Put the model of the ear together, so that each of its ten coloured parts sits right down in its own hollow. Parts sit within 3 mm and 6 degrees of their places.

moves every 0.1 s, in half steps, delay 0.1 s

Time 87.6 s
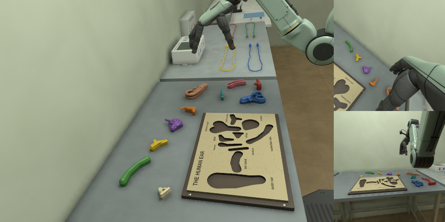C531 R532579485500600500402500518115t519487648i527625649m505626650r484626645e617582456

hold
Rm500498500
Ri497500500m500477498r500488501
Ri495500500m501448482r500451492
Ri493500499m502437455r502431465
Rm502456451r503443438
Rm502482466r504475447
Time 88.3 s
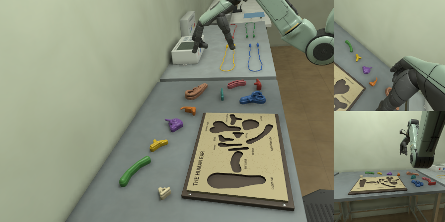C531 R532579485500600500402500518097t519487648i523624649m506583638r483589642e617582456

Rm501496487
Rm500499493r500500492
Rm500500495
R500494500m500500496
R500480500e498482501
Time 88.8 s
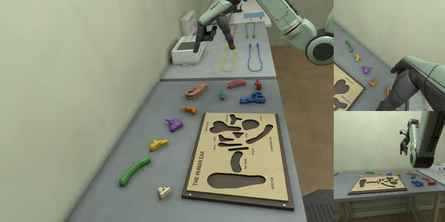C531 R532579485500600500402500518080t520487647i520621650m508553591r487548580e617582456

R500464500e500464500
R500458500e500456500
R502462499e502460499
R500472500e503466497
R500486500
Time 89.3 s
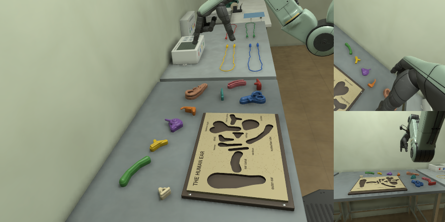C531 R532570485500600500402500518080t520487647i520621650m508553590r487548580e617573456

hold
hold
hold
hold
R499502502500502500500t500502500i500499500
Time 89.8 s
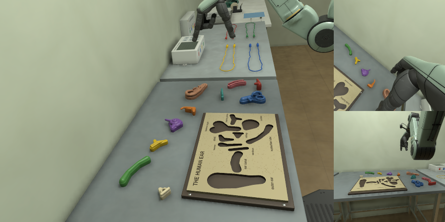C531 R532568485500600500402500518080t520487647i520621650m508553590r487548580e617571456

R496506509500504500500t500505501i500496500
R492518525498508501500t500508501i500494500
R489532541496514501500t500509501i500494499
R485554556495520504500t500510500
R481574566493522504500t500510500
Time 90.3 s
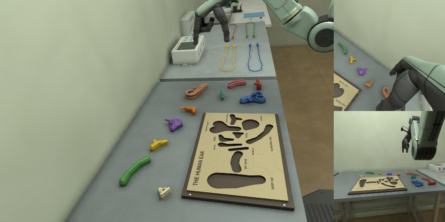C531 R530574491500600498404500526064t520497649i520609652m508553590r487548580e618571457

R480588570495524504500t500510500i500497499
R478594571495526505500t500510500i500493500
R480598570495526505500t500504500i500491500
R480600570495526505500t500503500i500496500
R480598570498526507500t500503500i500497500
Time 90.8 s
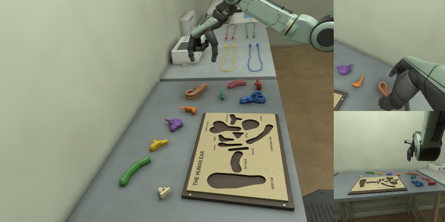C531 R524599510496599491412500548047t520510649i520601650m508553590r487548580e622572459

R480596570498526507500i500498500
R481592566498524507500t500508500i500491500m500500499r500500499
R482584563498522507500t500501500i499500500m500499500r499500500
R485574550499520504500i500501500m500500501r499500500
R488558539499516504500m500500501r500500501
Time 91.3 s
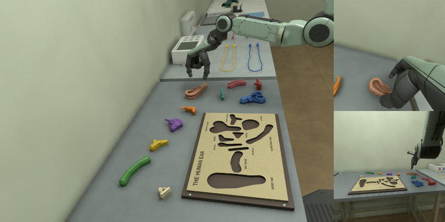C531 R519624529489599488425500566040t520516649i519597650m508552589r486548580e619570464

R494542523r501500500
R496528509502504501500
R499516502
hold
R500500500
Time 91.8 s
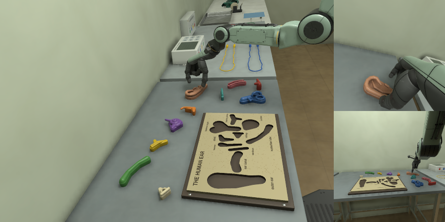C531 R517633533487599489429499571042t520514649i520598650m508552590r487548580e616567467

hold
hold
R500504500
R499510498
R499522498
R502532499
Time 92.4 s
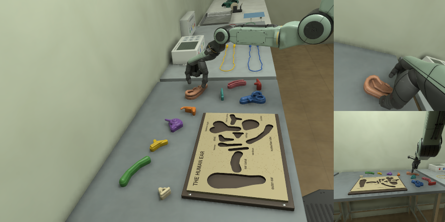C531 R517635533487599489429498571042t520514649i520598650m508552590r487548580e616568467

R502532499
R500526500501500502500t500502500i500499500
R500518500t500505500i500495500
R500508500t500509500i500492500
R500502500t500511500i500490500
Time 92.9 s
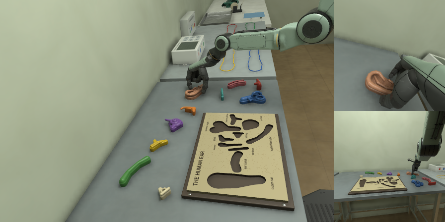C531 R518642533486598489429498571037t520517649i520595650m508552590r487548580e615567468

Rt500509500i500495500
Rt500499500
Rt500504499i500491498m500500498r500500499
Rt501511498i502484497m500499496r500500496
Rt501518497i502481496
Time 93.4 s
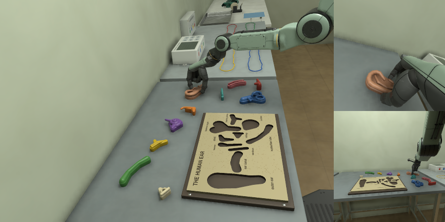C531 R518642533486598489429498571030t520522649i520589650m508552590r487548580e615567468

Ri502483497m500500496r500500496
R501492498t501519496i502482496m500500496r500500497
R500480494m500500496r500500497
R500462479500504500500m500500496r500500497
R503446458500508500500m500500496r500501497
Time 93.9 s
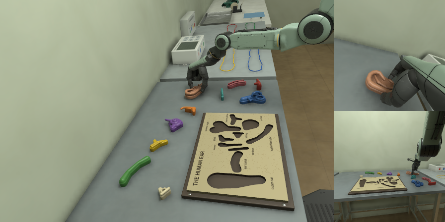C531 R518640532486598489429498571027t520523649i519587650m508552583r487548573e616568467

R506450426500514500500m500500496r500501497
R507464398498520501500
R508482379498522501500m500501498r499501498
R508492373499522498500
R509500371499522498500m500502498r500501498
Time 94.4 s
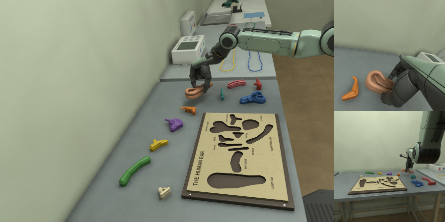C531 R519630507484598492442498582028t520523648i519587650m508553577r486550569e625574452

R507502371498524501500
R509502371498524501500
R509500371498524501500
R507500369498524499500
R507502369498522499500
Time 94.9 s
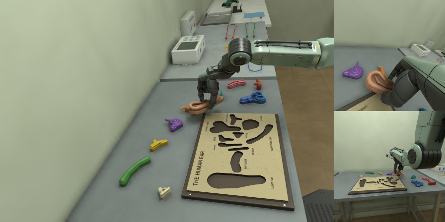C531 R522629472482598496463497593029t520523648i519587650m508554576r487551567e633577440

R507502371498522499500
R507502371498522499500
R507500369498524499500
R509500369498524499500
R507500369498522499500
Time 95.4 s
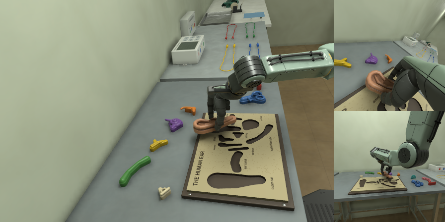C531 R524630440481598499483497598029t520523648i519587650m508554576r487551567e628576431

R507502369498522499500
R507500369498524499500
R509500371498524499500
R508500375498522499500
R509500383498520499500
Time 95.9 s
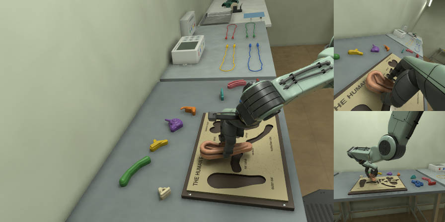C531 R527630401480598504508497600029t520523648i519587650m508554576r487551567e614569415

R506502403497516497500
R505508428497512497500
R503516458498508499500
R501522481
R500516494
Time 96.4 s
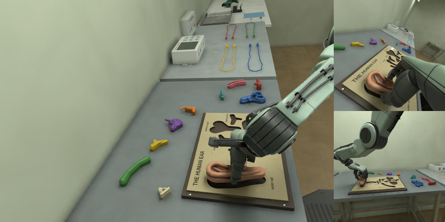C531 R528632382482598506520498598029t520523648i519587650m508554576r487551567e603557398

R499508498
hold
hold
hold
R502500501499502498500
R502502501
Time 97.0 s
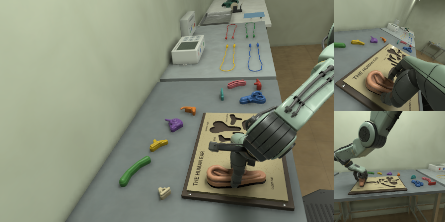C531 R528635381482598505520499598029t520523648i519587650m508554576r487551567e601556397

R500504500499500498500t500518496r500501500
R500506500499500498500
R500508500
R500508500
R500508500
